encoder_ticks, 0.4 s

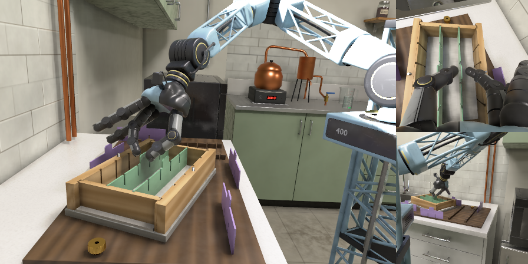R joints 81 62 74 120 115 -25 -108, 698 -156 111, 52 36 -78, 66 -75 10, 14, tips 0 -20 176, 30 123 159, 0 18 178, -30 118 163. Torso joints 562. Camera 865 461 331, -42 -87 -26, -90 42 6
2968,2752,2894,3411,3359,1764,823,14,0,-20,176,30,123,159,0,18,178,-30,118,163,562

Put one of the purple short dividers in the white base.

3027,2686,2900,3421,3381,1787,897,15,0,-20,176,30,126,156,0,18,178,-30,125,157,561
